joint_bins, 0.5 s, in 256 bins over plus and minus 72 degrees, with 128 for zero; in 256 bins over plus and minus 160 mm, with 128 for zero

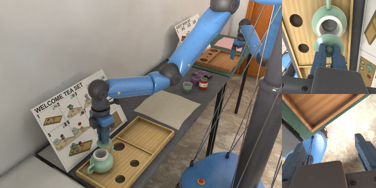R joints 24 0 114 0 -112 -24, 401 -360 121, 4 -2 -100, 0 -100 2, 94. L joints 92 39 63 0 -103 8, 60 792 162, 0 0 -100, 98 18 0, 14. Torso joints 746. Base. Camera -683 1070 863, 72 -44 -54, -51 -86 1

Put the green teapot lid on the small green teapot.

128 128 128 128 128 128 255 129 135 111 128 137 127 21 128 128 128 128
